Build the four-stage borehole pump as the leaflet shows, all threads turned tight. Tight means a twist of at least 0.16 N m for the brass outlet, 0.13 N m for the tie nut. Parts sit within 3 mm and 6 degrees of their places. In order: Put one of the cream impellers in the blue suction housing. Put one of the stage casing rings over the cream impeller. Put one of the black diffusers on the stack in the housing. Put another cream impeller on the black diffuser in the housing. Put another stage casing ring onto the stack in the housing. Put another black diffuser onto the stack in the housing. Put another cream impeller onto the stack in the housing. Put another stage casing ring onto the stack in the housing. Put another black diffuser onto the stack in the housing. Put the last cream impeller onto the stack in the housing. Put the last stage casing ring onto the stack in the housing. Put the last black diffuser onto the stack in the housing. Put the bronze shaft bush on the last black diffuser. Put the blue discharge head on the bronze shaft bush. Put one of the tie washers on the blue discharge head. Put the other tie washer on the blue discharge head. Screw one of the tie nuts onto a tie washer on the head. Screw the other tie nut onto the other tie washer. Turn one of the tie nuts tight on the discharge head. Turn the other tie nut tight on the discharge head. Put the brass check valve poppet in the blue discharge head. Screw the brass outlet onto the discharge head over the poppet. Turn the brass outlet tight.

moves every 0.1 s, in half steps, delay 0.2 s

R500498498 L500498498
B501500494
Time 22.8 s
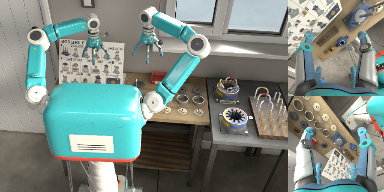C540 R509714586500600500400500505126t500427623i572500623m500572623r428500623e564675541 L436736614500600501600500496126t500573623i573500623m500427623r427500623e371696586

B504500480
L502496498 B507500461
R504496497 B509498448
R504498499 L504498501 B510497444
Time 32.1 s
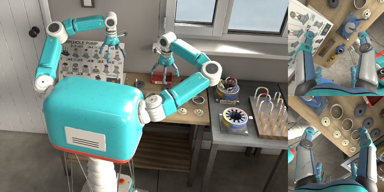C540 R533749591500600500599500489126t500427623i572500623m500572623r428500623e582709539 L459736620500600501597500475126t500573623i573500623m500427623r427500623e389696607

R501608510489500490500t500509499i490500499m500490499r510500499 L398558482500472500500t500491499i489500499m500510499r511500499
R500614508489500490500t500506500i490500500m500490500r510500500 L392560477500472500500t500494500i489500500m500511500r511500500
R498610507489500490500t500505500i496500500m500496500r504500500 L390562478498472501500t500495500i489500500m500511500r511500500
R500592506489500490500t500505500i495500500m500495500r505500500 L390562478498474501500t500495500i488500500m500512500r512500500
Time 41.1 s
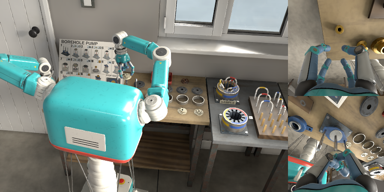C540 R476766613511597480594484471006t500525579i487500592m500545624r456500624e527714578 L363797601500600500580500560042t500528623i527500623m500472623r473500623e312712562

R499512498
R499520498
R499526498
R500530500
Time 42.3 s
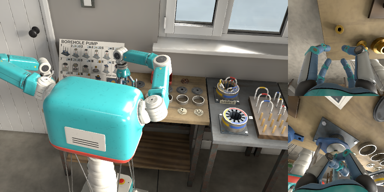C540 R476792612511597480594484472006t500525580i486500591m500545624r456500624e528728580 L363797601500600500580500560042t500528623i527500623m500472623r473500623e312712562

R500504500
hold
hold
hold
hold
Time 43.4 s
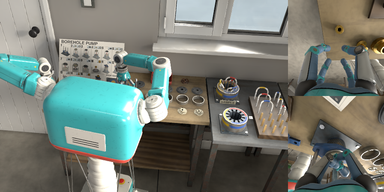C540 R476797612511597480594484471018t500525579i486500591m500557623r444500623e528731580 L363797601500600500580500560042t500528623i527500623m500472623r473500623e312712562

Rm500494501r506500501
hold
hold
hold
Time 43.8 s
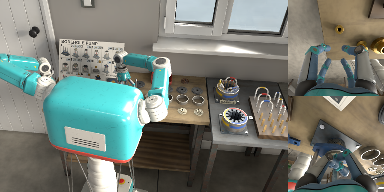C540 R476797612511597480595484471018t500525580i486500591m500557623r443500623e528731580 L363797601500600500580500560042t500528623i527500623m500472623r473500623e312712562

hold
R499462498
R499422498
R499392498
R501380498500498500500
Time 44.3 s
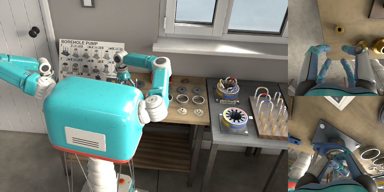C540 R476794612511597480595484472016t500525579i486500591m500555623r445500623e528730580 L363797601500600500580500560042t500528623i527500623m500472623r473500623e312712562

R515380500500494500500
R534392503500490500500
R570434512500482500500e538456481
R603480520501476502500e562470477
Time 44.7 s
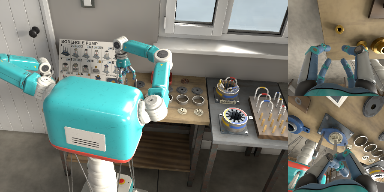C540 R478769612511598481595484473016t500525578i486500591m500555623r445500623e529717578 L363797601500600500580500560042t500528623i527500623m500472623r473500623e312712562

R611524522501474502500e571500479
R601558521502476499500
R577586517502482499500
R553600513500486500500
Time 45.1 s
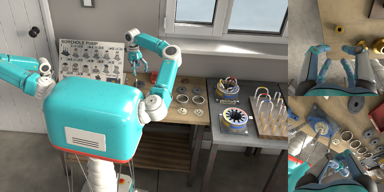C540 R497764617513598483598486489016t500525579i486500591m500555623r445500623e541711574 L363797601500600500580500560042t500528623i527500623m500472623r473500623e312712562

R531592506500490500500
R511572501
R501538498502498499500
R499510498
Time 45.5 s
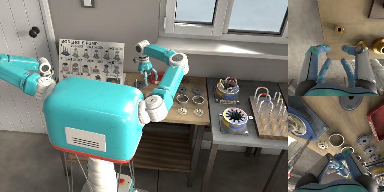C540 R510784620514598485599486500016t500525579i486500591m500555623r445500623e549722573 L363797601500600500580500560042t500528623i527500623m500472623r473500623e312713562

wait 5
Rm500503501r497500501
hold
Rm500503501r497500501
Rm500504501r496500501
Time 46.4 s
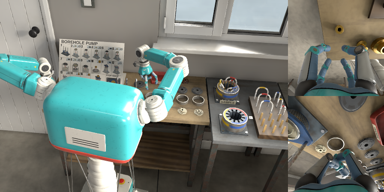C540 R510789620515598485599485501018t500525579i486500591m500557624r444500624e549724573 L363797601500600500580500560042t500528623i527500623m500472623r473500623e312713562

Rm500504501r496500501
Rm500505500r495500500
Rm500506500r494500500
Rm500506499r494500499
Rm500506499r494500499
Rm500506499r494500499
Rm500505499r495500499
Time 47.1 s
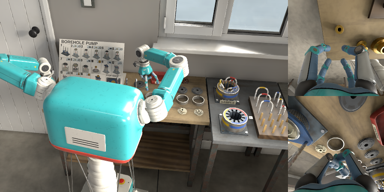C540 R510789620515598485599485501027t500525579i486500591m500566625r434500625e549724573 L363797601500600500580500560042t500528623i527500623m500472623r473500623e312713562

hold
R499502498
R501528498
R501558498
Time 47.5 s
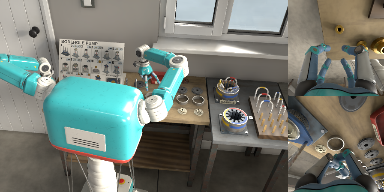C540 R510789620515598485599485501034t500525578i486500591m500572623r428500623e549724573 L363797601500600500580500560042t500528623i527500623m500472623r473500623e312713562

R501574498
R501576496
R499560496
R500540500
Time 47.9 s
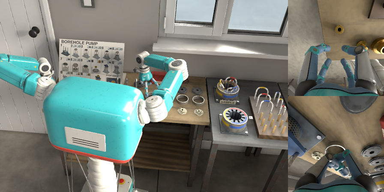C540 R510802619515598485599485501034t500525579i486500590m500572623r428500623e549730574 L363797601500600500580500560042t500528623i527500623m500472623r473500623e312713562

R500518500
hold
hold
Rm500500499r500500499
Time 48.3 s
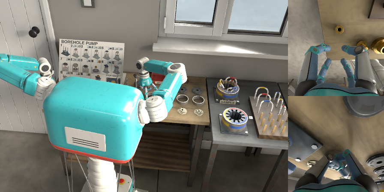C540 R510810619515598485599485501033t500526579i486500591m500572623r428500623e548736574 L363797601500600500580500560042t500528623i527500623m500472623r473500623e312713562

Rm500494502r506500502
Rm500493502r507500502
Rm500492502r508500502
Rm500494501r506500501
Rm500495501r505500501
Rm500495500r505500500
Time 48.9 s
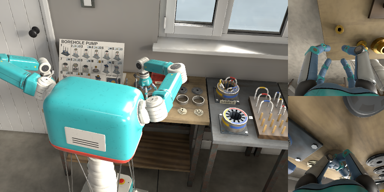C540 R510810619515598485599485501027t500525578i486500591m500566625r434500625e548736574 L363797601500600500580500560042t500528623i527500623m500472623r473500623e312713562

Rm500495500r505500500
Rm500496500
Rm500495500r504500500
Rr505500500
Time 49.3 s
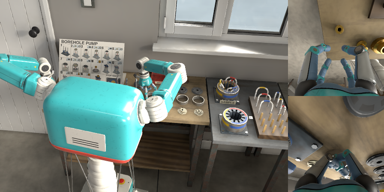C540 R510810619515598485599485501021t500525579i486500590m500560626r440500625e548736574 L363797601500600500580500560042t500528623i527500623m500472623r473500623e312713562

R499498498
R499492498m500496500
R499456498500502500500r504500500
R498416499
R493384498500504500500
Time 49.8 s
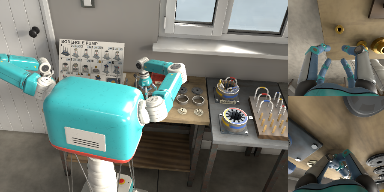C540 R510810619515598485599485501019t500526579i486500591m500558625r441500625e548736574 L363797601500600500580500560042t500528623i527500623m500472623r473500623e312713562

R489368497500506500500
R482366494500508500500
R471368493498510501500
R452374492498514501500
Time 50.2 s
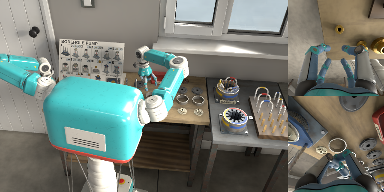C540 R509787619514598485599486498016t500525578i486500591m500555625r445500625e549724573 L363797601500600500580500560042t500528623i527500623m500472623r473500623e312713562

R431390490499518498500e444440507
R403426487499526498500e427458513
R386470483498532501500e422482517
R399530486498530501500
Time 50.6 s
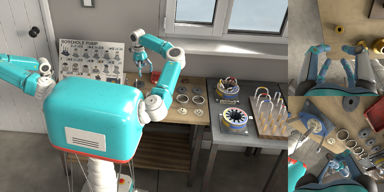C540 R499761617513598484598485487016t500526579i486500591m500555625r445500625e542710573 L363797601500600500580500560042t500528623i527500623m500472623r473500623e312713562

R425578489500526500500
R459612494501516502500
R487622497
R499608498
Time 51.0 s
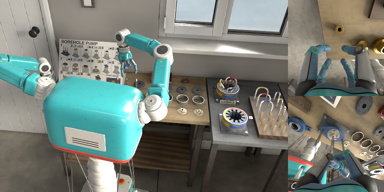C540 R478765615509598481593485466016t500525578i486500591m500555625r445500625e528712577 L363797601500600500580500560042t500528623i527500623m500472623r473500623e312712562

R502582499
R500544500
hold
hold
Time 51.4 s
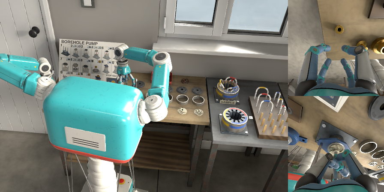C540 R476789614508598481592486464016t500525579i486500590m500555625r445500625e528724580 L363797601500600500580500560042t500528623i527500623m500472623r473500623e312712562

R501496498
hold
hold
hold
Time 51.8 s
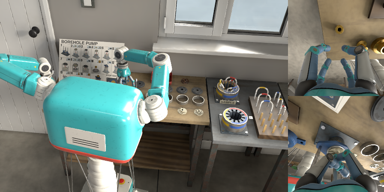C540 R476791614508598481592486464016t500526578i486500591m500555625r445500625e528725580 L363797601500600500580500560042t500528623i527500623m500472623r473500623e312712562

R504464499500498500500
R510430499500494500500
R527408501500486500500
R547404504499480498500
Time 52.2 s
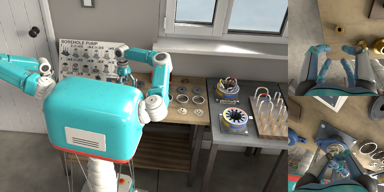C540 R477786614508598481593486465016t500525579i486500590m500555625r445500625e528724579 L363797601500600500580500560042t500528623i527500623m500472623r473500623e312712562

R572418507501474498500
R592444511502470499500
R602486510500468500500
R598530511499468498500
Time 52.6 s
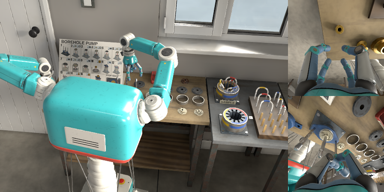C540 R489768616512598483597485481016t500526579i486500591m500555625r445500625e535714576 L363797601500600500580500560042t500528623i527500623m500472623r473500623e312712562

R577568508499474498500
R551588505500480500500
R528584503500488500500
R511564501500494500500
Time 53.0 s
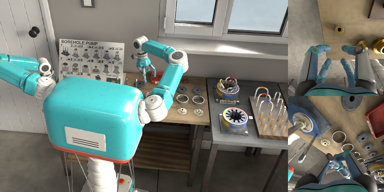C540 R508777618515598485599485502016t500525578i486500591m500555625r445500625e548717573 L363797601500600500580500560042t500528623i527500623m500472623r473500623e312712562

R502534499
R499510498
hold
hold
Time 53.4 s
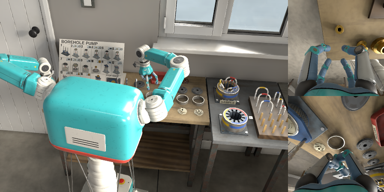C540 R511789619516598486599485507016t500526579i485500590m500555625r445500625e550724573 L363797601500600500580500560042t500528623i527500623m500472623r473500623e312712562

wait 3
Rm500508500r493500500
hold
Rm500508499r493500500
Rm500508499r494500499
Rm500507499r494500499
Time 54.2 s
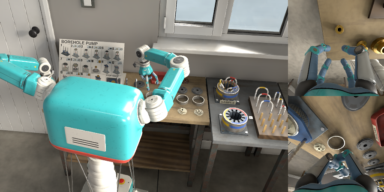C540 R511789619516598486599485507021t500525579i485500590m500560625r440500625e550724573 L363797601500600500580500560042t500528623i527500623m500472623r473500623e312712562

Rm500506499r494500499
Rm500506499r495500500
Rr495500499
Rm500503499r496500499
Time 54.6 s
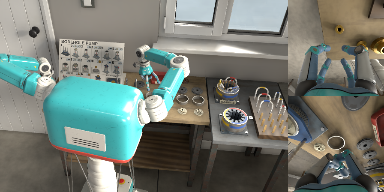C540 R511789619516598486599485507029t500526578i485500591m500568624r434500624e550724573 L363797601500600500580500560042t500528623i527500623m500472623r473500623e312712562

Rr497500499
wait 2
R498530501
R497562503502498499500
R497578505
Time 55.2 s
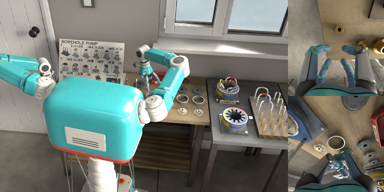C540 R511790619516598486599485507034t500525578i485500591m500572623r428500623e550724573 L363797601500600500580500560042t500528623i527500623m500472623r473500623e312712562

R499576502
R498562501e489530505
R500542500
R500518500
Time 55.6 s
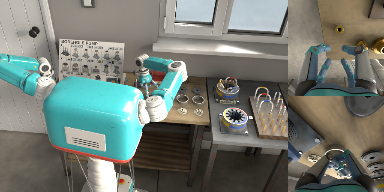C540 R510807620516598486599485508034t500525579i485500590m500573623r428500623e548733574 L363797601500600500580500560042t500528623i527500623m500472623r473500623e312712562

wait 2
Rm500499499r501500499
Rm500492502r508500502
Rm500491502r508500502
Rm500490502r510500502
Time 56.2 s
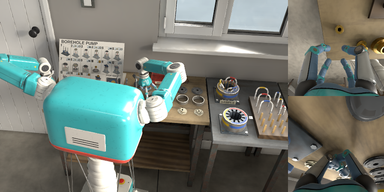C540 R510811620516598487599485508033t500526579i485500590m500571623r429500623e547736575 L363797601500600500580500560042t500528623i527500623m500472623r473500623e312713562

Rm500492501r508500501
Rm500493501r507500501
Rm500493500r507500500
Rm500494500r508500500
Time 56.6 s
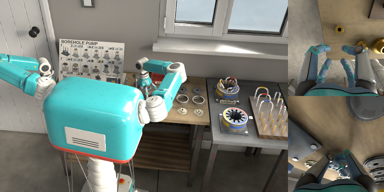C540 R510811620516598487599485508022t500525578i485500591m500561625r439500625e547736575 L363797601500600500580500560042t500528623i527500623m500472623r473500623e312713562

Rm500494500r508500500
Rm500492500r510500500
Rm500491500r512500500
Rr514500500
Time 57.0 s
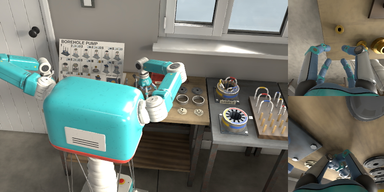C540 R510811620516598487599485508020t500525579i485500590m500559625r442500625e547736575 L363797601500600500580500560042t500528623i527500623m500472623r473500623e312713562

R499490498r516500501
R499456498r516500500
R498416499500502500500
R495384497500504500500
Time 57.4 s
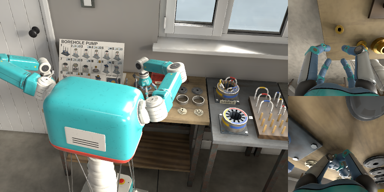C540 R510810620516598487599485508021t500526578i485500590m500560624r445500624e547735575 L363797601500600500580500560042t500528623i527500623m500472623r473500623e312713562

R488368495500506500500
R480364495499508498500
R471366493498512499500
R452374490498518501500
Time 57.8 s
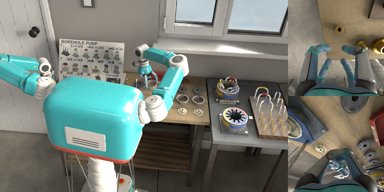C540 R509784619515598487599485504023t500525579i485500590m500562623r447500625e549723573 L363797601500600500580500560042t500528623i527500623m500472623r473500623e312713562

R432388485500522500500
R406426482500530500500
R387470481498538501500
R398530484498536501500
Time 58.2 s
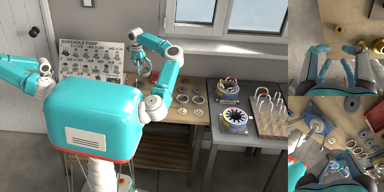C540 R496759617513598484598485489023t500526579i485500590m500562623r448500625e542710573 L363797601500600500580500560042t500528623i527500623m500472623r473500623e312713562

R427578489500530500500
R463612493500518500500
R489622499e495558514
R500606500
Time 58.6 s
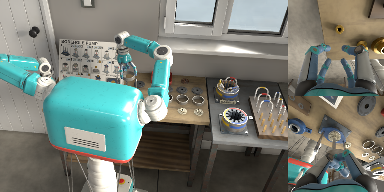C540 R477769614509598481593485466023t500525578i485500590m500562623r448500625e529712577 L363797601500600500580500560042t500528623i527500623m500472623r473500623e312713562

R499578498
R499544498
hold
hold
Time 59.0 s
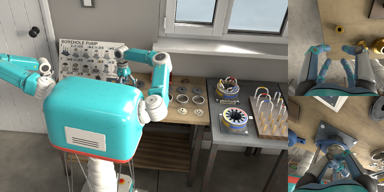C540 R476791614509598481592485465023t500526579i485500590m500562623r448500625e528724579 L363797601500600500580500560042t500528623i527500623m500472623r473500623e312712562

hold
hold
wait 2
R495500495
R492504492
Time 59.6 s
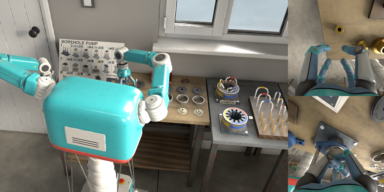C540 R477791614508598481593485465023t500526579i485500590m500562623r448500625e528725580 L363797601500600500580500560042t500528623i527500623m500472623r473500623e312712562

R494508491501502502500
R497508497
R500510500500500500500
R499512498
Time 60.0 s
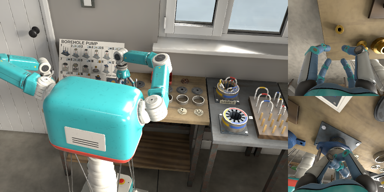C540 R475793613508598481592486464023t500525578i485500590m500562623r448500625e528726580 L363797601500600500580500560042t500528623i527500623m500472623r473500623e312712562

R499510498
R499508498
R500504500
hold
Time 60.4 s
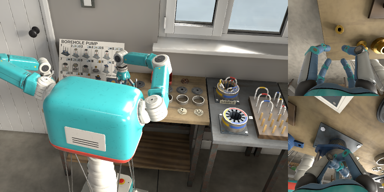C540 R475796613508598481592486465023t500526579i485500590m500562623r448500625e527727580 L363797601500600500580500560042t500528623i527500623m500472623r473500623e312712562

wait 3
Rm500500502r495500501
Rm500497503r496500501
R499498498m500495503r496500501
Rm500497503r496500501
Rm500501501r495500500
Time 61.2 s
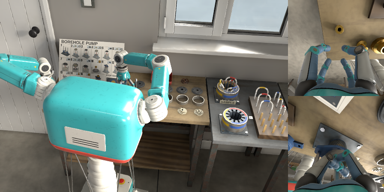C540 R476797613508598481592486464024t500526579i485500590m500563624r444500625e527728580 L363797601500600500580500560042t500528623i527500623m500472623r473500623e312712562

Rm500505499r494500500
Rm500512496r493500499
R499498498m500514494r494500499
Rm500507497r493500498
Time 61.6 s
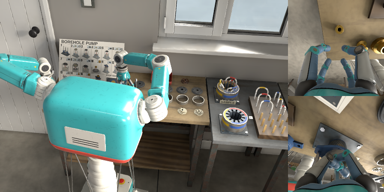C540 R475797613508598481592486465026t500526578i485500590m500565626r438500626e527728580 L363797601500600500580500560042t500528623i527500623m500472623r473500623e312712562

Rm500500499
Rm500498501r496500499
Rm500497502
R499492498m500498501
